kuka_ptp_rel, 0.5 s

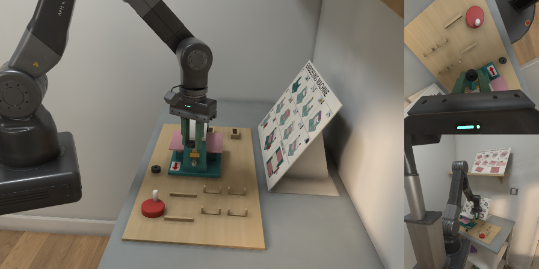R joints 9 35 103 -1 43 -48, 454 -129 144, -1 -1 -100, -64 77 0, 27. Torso joints 504. Base. Camera 153 -971 600, 33 84 -44, 94 -35 3

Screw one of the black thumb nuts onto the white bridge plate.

PTP_REL {A1 -6.38, A2 0.28, A3 -6.21, A4 0.51, A5 5.98, A6 -9.27}
GRIP(0.0)
